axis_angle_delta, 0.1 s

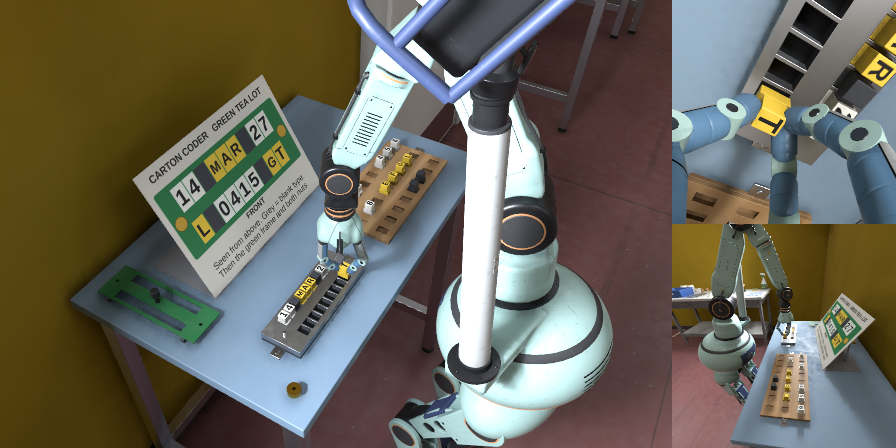R 258 161 58, 0 0 -100, 98 21 0, 11, tips 0 -25 147, 6 4 146, -6 4 146. Base. Camera -329 809 1049, 48 -52 -71, -74 -68 0

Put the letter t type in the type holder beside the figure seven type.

position: 0.0 0.0 0.0; rotation: 1.00 -0.05 -0.04 0.4; gripper: 0.0; thumb: 0.0 1.0 -0.4; index: -0.9 -0.7 -0.6; middle: 0.8 -0.6 -0.6
